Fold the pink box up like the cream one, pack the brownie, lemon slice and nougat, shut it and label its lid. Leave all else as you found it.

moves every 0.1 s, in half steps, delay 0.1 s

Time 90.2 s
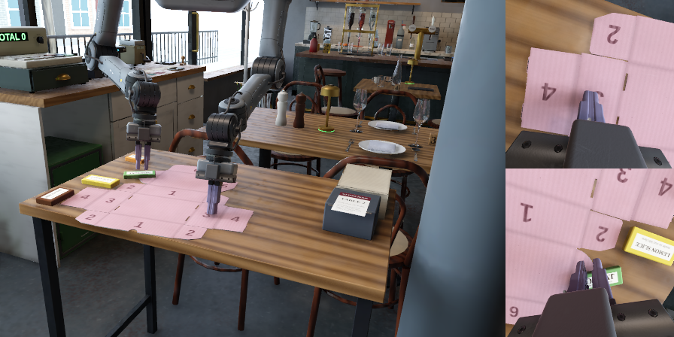C520 R427615544495598481403491479012e376543625 L483623491492594466403500524000e518546590

R500502500502500499503
hold
hold
hold
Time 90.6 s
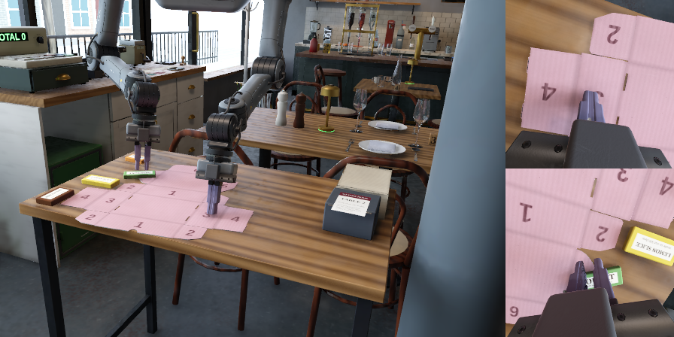C520 R427615544496598482403492479015e377544626 L483623491492594466403500524000e518546590

R504514502
R507530505500502500500
R504536505
R498532504
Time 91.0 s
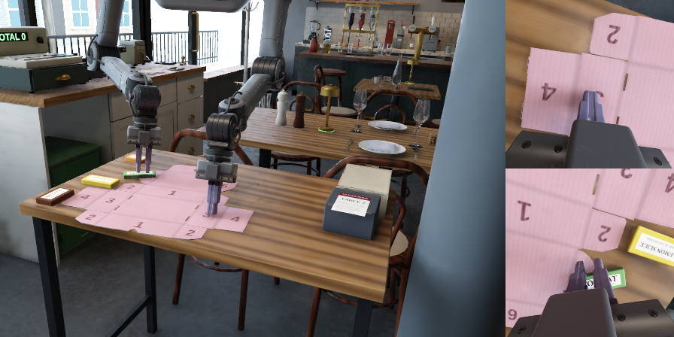C520 R427619544496598482402492480015e378544625 L483623491492594466403500524000e518546590

R488520517
R476508534
R468502544
R467500545
